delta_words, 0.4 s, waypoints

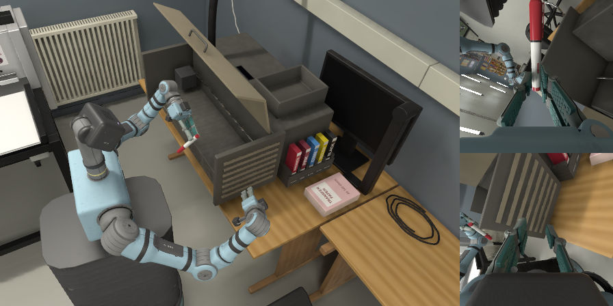R 136 1116 828, -1 53 85, 58 69 -42, 36. L -98 1064 1087, 47 45 -76, 61 45 65, 16. Camera 2112, 4 73 68, 100 -5 0

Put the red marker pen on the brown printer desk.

R left 72 up 68 away 25 tipaway 18 ccw 6 L right 97 up 69 near 91 tipnear 19 ccw 1 tipleft 8 close 16
